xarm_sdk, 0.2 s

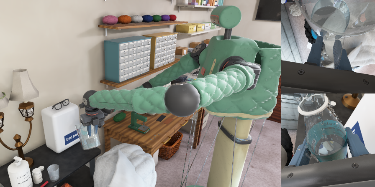R 914 -40 157, 71 49 -50, 69 -61 39, 61. L 855 176 276, 4 -9 -100, -90 -44 0, 22. Camera 786 1166 913, -17 -91 -38, -99 17 4
right.set_servo_cartesian([914.3, -39.6, 157.3, 142.2, -50.4, 79.5])
right.set_gripper_position(468)
left.set_servo_cartesian([855.2, 175.7, 275.8, 179.8, -5.6, -63.6])
left.set_gripper_position(169)

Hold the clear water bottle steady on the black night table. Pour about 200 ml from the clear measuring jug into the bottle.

right.set_servo_cartesian([914.7, -39.1, 157.0, 142.1, -50.3, 79.6])
right.set_gripper_position(453)
left.set_servo_cartesian([891.5, 182.8, 255.4, 181.0, -14.0, -59.8])
left.set_gripper_position(93)
